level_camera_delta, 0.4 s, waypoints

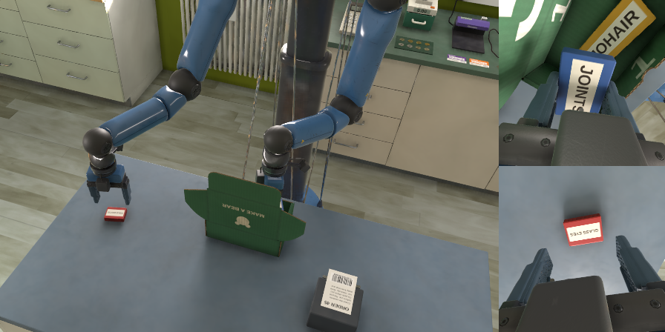R -366 1046 894, 0 100 0, -100 0 4, 82. L 95 1013 854, -5 99 -16, -4 16 99, 54. Base. Camera 1133, 3 71 71, 100 -4 0

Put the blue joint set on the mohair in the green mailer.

R501499500500500500500 L454508518518500495495 B500500500
